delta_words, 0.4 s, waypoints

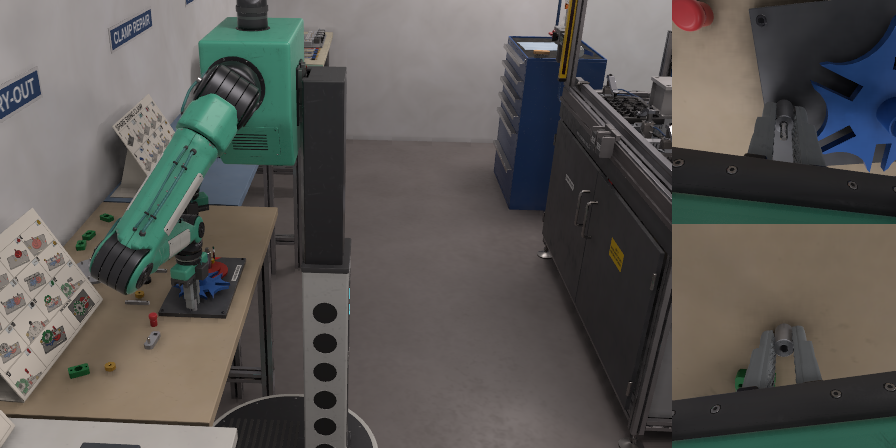R -445 985 2008, 0 100 0, 89 0 45, 17. L -362 972 1575, 0 100 0, 32 0 95, 16. Base. Camera 1009, 0 43 90, 100 -1 0

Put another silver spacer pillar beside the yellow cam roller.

R right 1 up 7 near 1 tipaway 0 close 17 L up 5 open 11 B500500500
